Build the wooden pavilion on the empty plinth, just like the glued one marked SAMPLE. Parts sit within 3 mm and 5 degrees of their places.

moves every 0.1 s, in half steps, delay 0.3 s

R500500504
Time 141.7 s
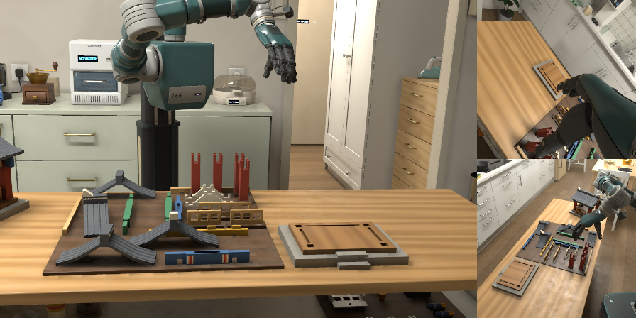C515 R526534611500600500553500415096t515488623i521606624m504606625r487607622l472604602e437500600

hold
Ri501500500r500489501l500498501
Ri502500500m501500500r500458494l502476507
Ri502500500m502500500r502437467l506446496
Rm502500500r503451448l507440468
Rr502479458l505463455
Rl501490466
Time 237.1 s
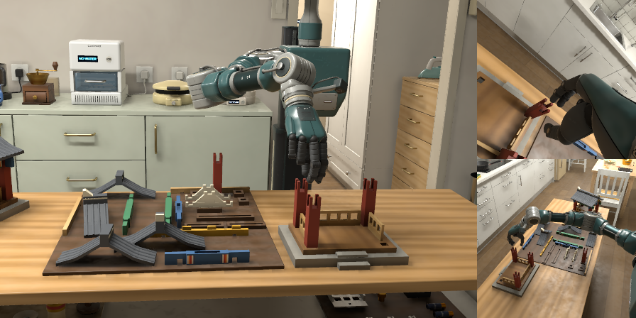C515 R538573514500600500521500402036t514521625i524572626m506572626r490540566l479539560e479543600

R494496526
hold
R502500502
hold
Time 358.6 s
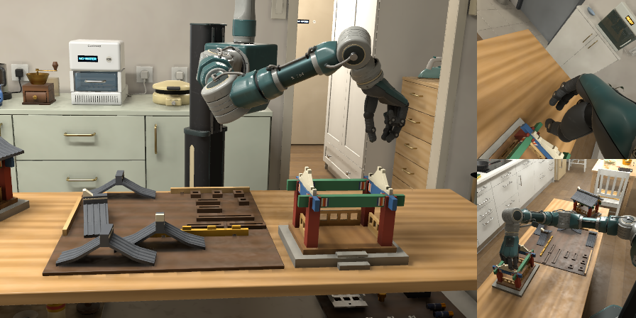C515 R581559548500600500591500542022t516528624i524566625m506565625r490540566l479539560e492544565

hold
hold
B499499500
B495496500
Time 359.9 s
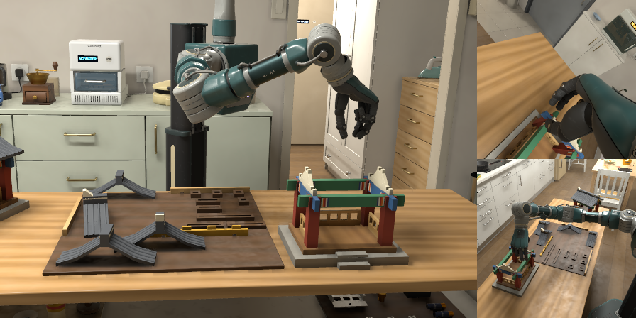C515 R562558548500600500589500545022t516528624i524566625m506565625r490540566l479539560e472543563

B445456500
B444455500
B445455500
B446456500
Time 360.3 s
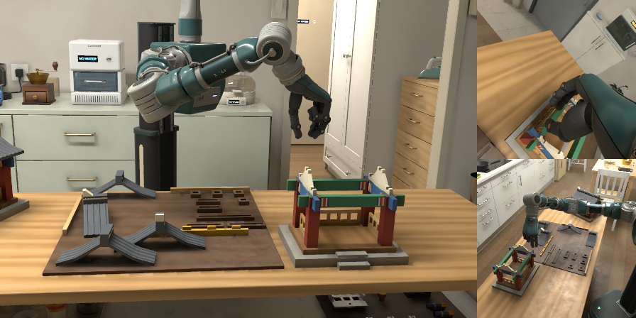C515 R535558546500600500589500545022t516528624i524566625m506565625r490540566l479539560e446543560

B448458500
B452461500
B456464500
R502500504 B461468500
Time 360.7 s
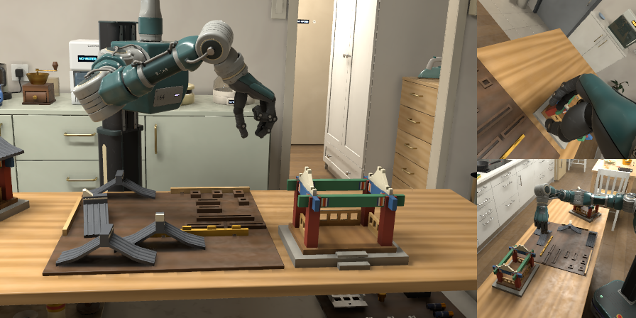C515 R505558543500600500589500545022t516528624i524566625m506565625r490540566l479539560e416543557

B466473500
B472478500
B479483500
B486488500
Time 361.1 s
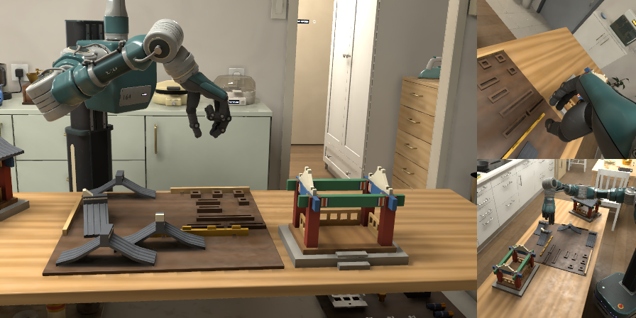C515 R480558540500600500589500545022t516528624i524566625m506565625r490540566l479539560e392543555

B493494500
hold
hold
hold
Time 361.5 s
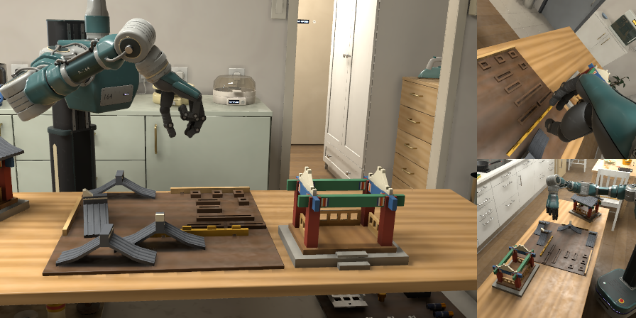C515 R468558539500600500589500545022t516528624i524566625m506565625r490540566l479539560e379543554

hold
hold
hold
hold
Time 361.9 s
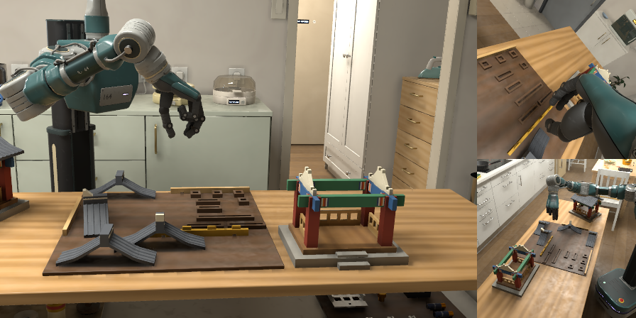C515 R468559539500600500589500545022t516528624i524566625m506565625r490540566l479539560e379543554

hold
R504506532500492500500
R508512564500482500500
R512520587500474500500
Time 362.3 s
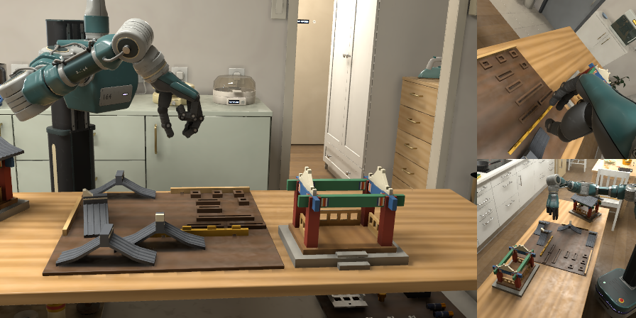C515 R467558539500600500589500545022t516528624i524566625m506565625r490540566l479539560e378543554

R514524597500470500500
R516526599500466500500
R514526595500464500500
R512528587502464500500
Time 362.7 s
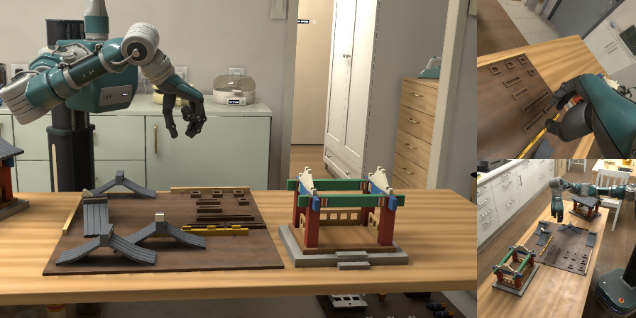C515 R469561550500600500584500554022t516528624i524566625m506565625r490540566l479539560e379546554

R511528583502464500500e527514508
R511528577500462500500
R511528571500462500500
R510532569502464500500
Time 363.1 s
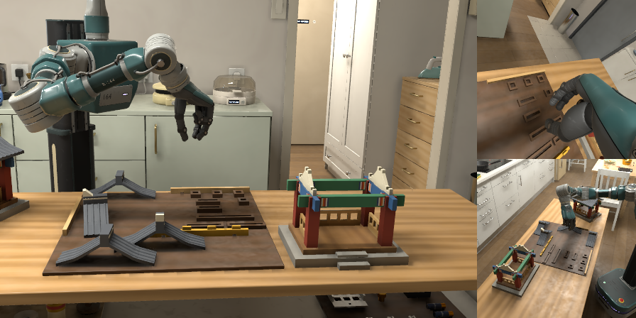C515 R472567569500600500567500574022t516528624i524566625m506565625r490540566l479539560e384551556

R510532565502464500500
R508534562500464500500
R508536558500464500500
R508538556500464500500
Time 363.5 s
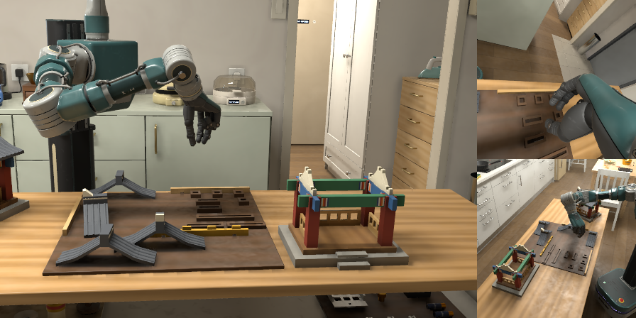C515 R474574585500600500545500589022t516528624i524566625m506565625r490540566l479539560e391554558

R507540554500464500500
R507548550500464500500
R505554546500464500500
R505560540500468500500
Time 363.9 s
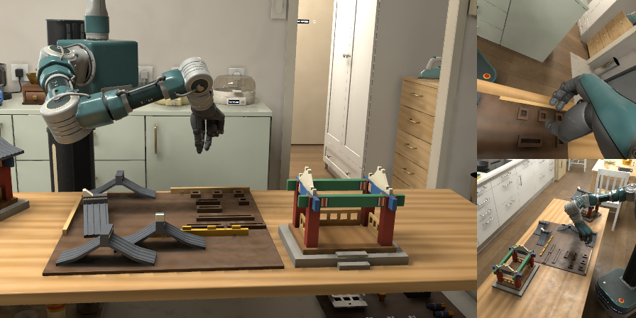C515 R476581597500600500520500598022t516528624i524566625m506565625r490540566l479539560e399558562

R502564534500474500500
R501558522500484500500
R499546512500492500500e503514508
R498526504
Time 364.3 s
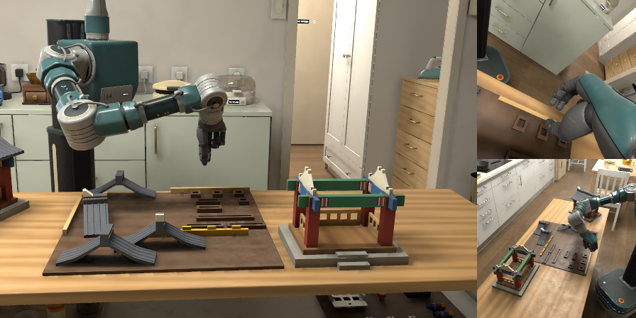C515 R478591605500600500497500600022t516528624i524566625m506565625r490540566l479539560e406564567

hold
R500500502
hold
hold
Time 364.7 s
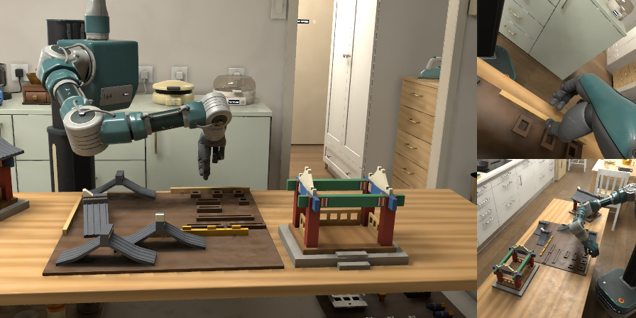C515 R478603609500600500486500599022t516528624i524566625m506565625r490540566l479539560e407567570

hold
hold
R502500502
hold
R500498502
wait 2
R498522504498500500500
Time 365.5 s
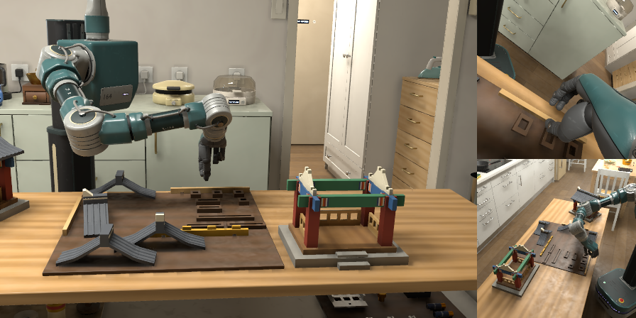C515 R478603608500600500486500599022t516528624i524566625m506565625r490540566l479539560e407567570

R496544506496500502500
R496550506
R498538504
R498520502
